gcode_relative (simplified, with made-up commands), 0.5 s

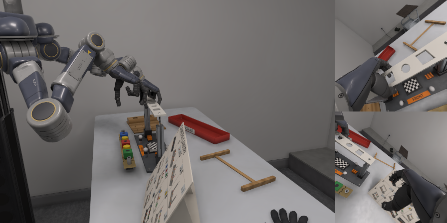R 431 -212 1103, 0 0 -100, 100 2 0, 67, tips 15 6 125, 24 88 125, 7 87 125, -10 40 66, -21 39 60. L 555 96 996, -3 -2 -100, -100 -5 3, 33, tips 15 -21 124, 24 -71 125, 6 -66 125, -10 -43 56, -22 -42 51. Base. Camera 372 -1140 1340, 20 94 -29, 98 -21 -2

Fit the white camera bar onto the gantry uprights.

T2 G91 G1 X-0.5 Y0.2 Z-33.1 A0.0 B0.0 C0.0 S17.6
